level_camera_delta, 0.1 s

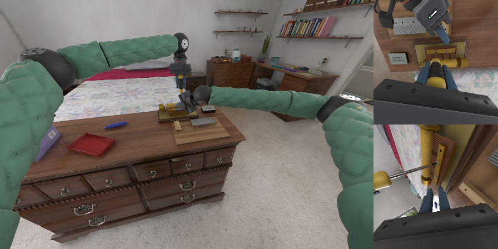R -52 348 658, -61 58 54, 44 82 -38, 14. L -34 244 720, 0 100 0, -100 0 5, 29. Base. Head -6 35. Camera 461, 0 58 81, 100 0 0

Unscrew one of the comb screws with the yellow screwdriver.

R500500500 L501507500500511500471 B500500500
